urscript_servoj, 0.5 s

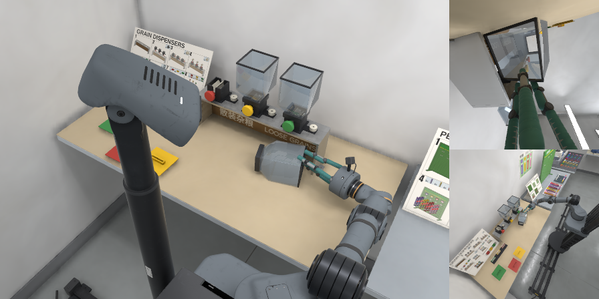R joints 45 -46 106 24 69 96 -10, 697 188 114, 20 98 0, -85 17 -50, 30. Torso joints 731. Base. Camera -333 -166 1164, 60 41 -69, 56 -83 -1
servoj([0.7895, -0.8082, 1.8414, 0.4275, 1.1977, 1.6816, -0.1744])
rq_move(195)
set_torso([0.731])
set_base([0.000, 0.000, 0.0000])

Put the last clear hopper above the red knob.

servoj([0.7715, -0.8192, 1.8370, 0.4385, 1.2369, 1.6438, -0.1722])
